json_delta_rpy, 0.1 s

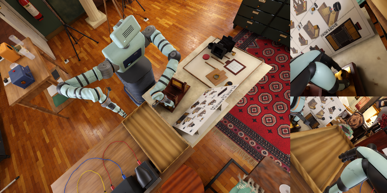R 458 -342 254, 0 0 -100, 99 17 0, 81, tips 13 -10 103, 18 89 104, 3 90 105. L 608 -40 46, 0 0 -100, -85 -53 0, 14, tips 14 -22 104, 13 -60 105, 6 -38 58. Base. Camera 872 -261 1037, -43 12 -89, 63 75 -20

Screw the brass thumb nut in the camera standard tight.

{"left": {"grip": 0.00, "thumb": {"thumb_x": -1.3, "thumb_y": -3.8, "thumb_z": -0.6}, "index": {"index_x": 0.5, "index_y": 4.1, "index_z": -0.5}}}
